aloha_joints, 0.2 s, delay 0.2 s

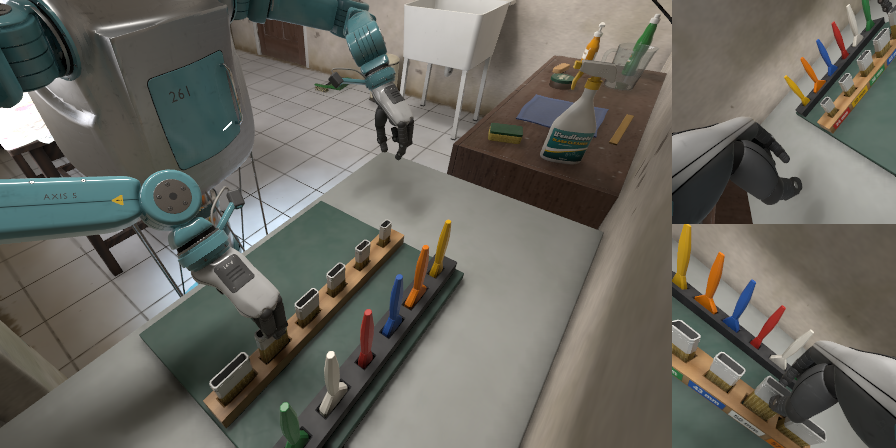R joints 87 65 -105 120 32 -62 91, 488 -299 111, 6 5 -100, 96 -26 5, 4, tips 15 34 124, 16 62 125, 6 45 63. L joints 72 50 -74 115 49 -66 45, 501 166 158, 0 0 -100, -92 38 0, 14, tips 15 -26 124, 15 -68 125, 6 -43 74. Torso joints 328. Base. Camera 714 -502 562, -35 66 -67, 89 45 -3
[1.253, 0.873, -1.298, 2.013, 0.862, -1.148, 0.782, 0.15, 0.015, -0.026, 0.124, 0.015, -0.068, 0.125, 0.006, -0.043, 0.074, 1.511, 1.135, -1.831, 2.090, 0.550, -1.090, 1.593, 0.04, 0.015, 0.034, 0.124, 0.016, 0.062, 0.125, 0.006, 0.045, 0.063, 0.328, 0.000, 0.000, 0.000]

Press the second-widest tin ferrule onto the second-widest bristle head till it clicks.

[1.253, 0.873, -1.299, 2.012, 0.861, -1.149, 0.782, 0.15, 0.015, -0.026, 0.124, 0.015, -0.068, 0.125, 0.006, -0.044, 0.074, 1.495, 1.136, -1.835, 2.087, 0.521, -1.076, 1.603, 0.00, 0.017, 0.049, 0.120, 0.018, 0.046, 0.120, 0.006, 0.044, 0.071, 0.328, 0.000, 0.000, 0.000]
